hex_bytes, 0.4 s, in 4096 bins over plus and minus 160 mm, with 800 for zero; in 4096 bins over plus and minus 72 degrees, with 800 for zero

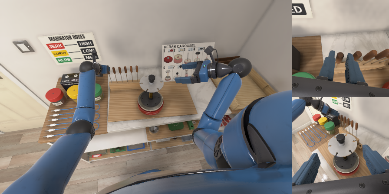R 171 431 455, -78 49 39, 45 0 89, 94. L -266 587 660, 11 66 74, 99 0 -15, 25. Base. Camera 1709, 0 81 59, 100 0 0

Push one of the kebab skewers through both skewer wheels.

8008008008008008000007CC8028E48047FE804BA8800800800
